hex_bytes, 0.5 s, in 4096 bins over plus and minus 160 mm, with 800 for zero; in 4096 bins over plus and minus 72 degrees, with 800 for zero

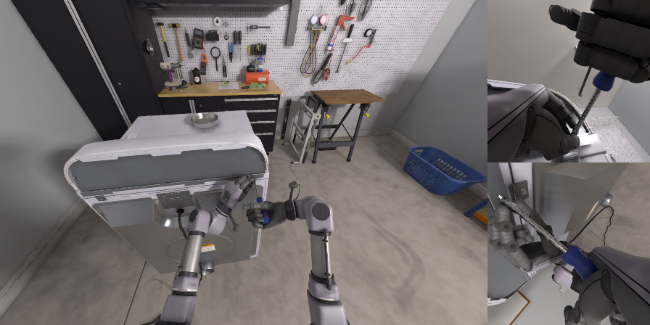R -1 456 317, -92 -39 -5, -40 91 11, 0, tips 4 31 122, 22 41 66, 5 40 65, -11 38 63, -26 34 59. L 34 482 454, 71 4 70, -3 100 -3, 7, tips 16 -37 124, 22 -62 125, 5 -56 126, -11 -37 59, -27 -36 54. Base. Head 0 40. Camera 1385, 0 64 76, 100 0 0

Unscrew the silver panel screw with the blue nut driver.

800800800800800800FF68008008007FB7D38F78007C58FF8047E290E80B7E88F9800800800800800800FFF800800800800800800800800800800800800800800800800800800800800
